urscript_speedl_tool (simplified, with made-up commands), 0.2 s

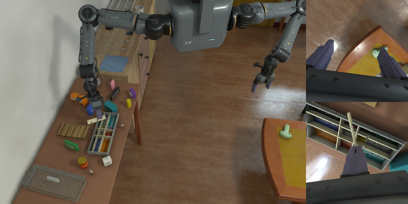R -327 1195 975, 11 96 -26, -36 29 89, 1. L 652 1229 1213, 0 100 0, 95 0 33, 94. Base. Camera 1974, -2 74 67, 100 2 0

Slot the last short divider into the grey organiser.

right: speedl(in_tool([-0.104, -0.011, 0.005, 0.35, 0.43, 1.12]), a=5)
right: rq_move(254)
left: speedl(in_tool([0.000, 0.000, 0.000, 0.00, 0.00, 0.00]), a=5)
left: rq_move(0)
set_base([0.000, 0.000, 0.00])
